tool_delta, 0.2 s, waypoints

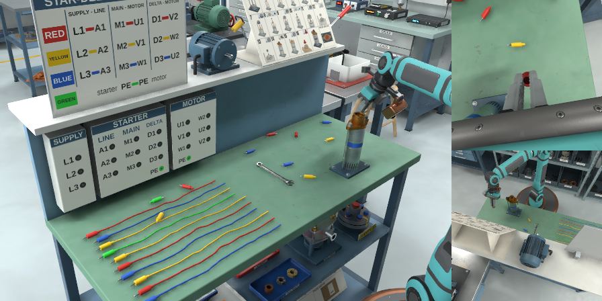R 516 652 1498, -27 91 32, 76 0 65, 11. Base. Camera 811, 1 48 87, 100 -2 0

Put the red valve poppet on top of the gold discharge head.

R496459450500500500497
